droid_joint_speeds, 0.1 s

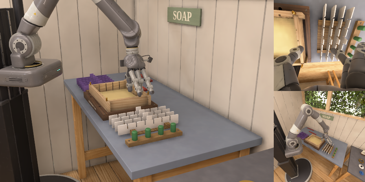R joints -9 28 -1 111 -20 45 57, 580 54 147, 7 -9 -99, 59 -80 11, 90, tips 0 -65 176, 30 121 160, 0 48 178, -30 125 157. Torso joints 799. Base. Camera 886 -1234 575, -21 93 -31, 98 22 -2

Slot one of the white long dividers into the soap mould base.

[0.07, 0.03, 0.00, -0.06, 0.01, 0.02, -0.09, 0.54, 0.000, 0.023, 0.002, 0.000, 0.000, 0.000, 0.000, -0.037, 0.003, 0.000, 0.000, 0.000, 0.000, 0.000, 0.000, 0.00]
